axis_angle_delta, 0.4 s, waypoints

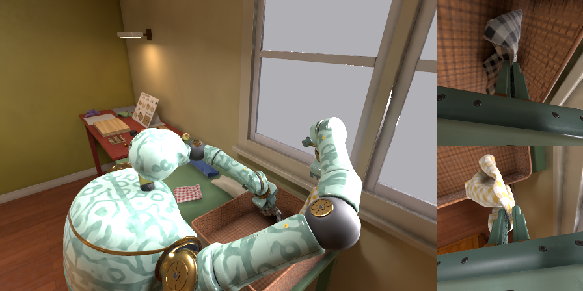R 579 -260 378, 31 -1 -95, 95 1 31, 9. L 626 -15 117, 55 2 -83, 83 1 55, 3. Base. Camera -75 -550 819, 54 72 -43, 80 -60 0

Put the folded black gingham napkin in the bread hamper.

right position: 0.0 0.0 0.0; gripper: 0.6
left position: -5.1 -0.2 -4.7; rotation: 0.10 -1.00 -0.01 4.3; gripper: 0.0
base: 0.0 0.0 0.0
